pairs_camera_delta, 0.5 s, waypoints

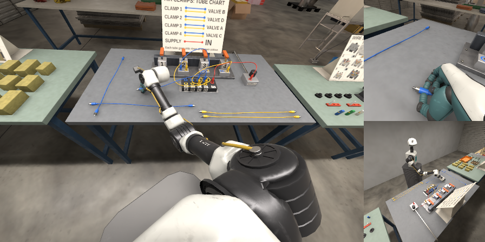R -247 -186 736, -54 60 60, -28 -79 54, 1, tips 18 34 105, 19 56 107, 7 43 71, -10 40 63, -21 39 57. Base. Camera 504, 6 -58 -82

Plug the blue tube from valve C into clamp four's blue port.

position x=+9 y=-20 z=-21 rotation rx=+1.3 ry=+0.2 rz=-1.3 grip=-1 thumb thumb_x=+1 thumb_y=+15 thumb_z=-8 index index_x=+3 index_y=-15 index_z=-9 middle middle_x=+0 middle_y=+0 middle_z=-5 ring ring_x=+0 ring_y=+1 ring_z=-5 little little_x=+0 little_y=+1 little_z=-4 | base forward=+0 left=+0 turn_left=+0.0
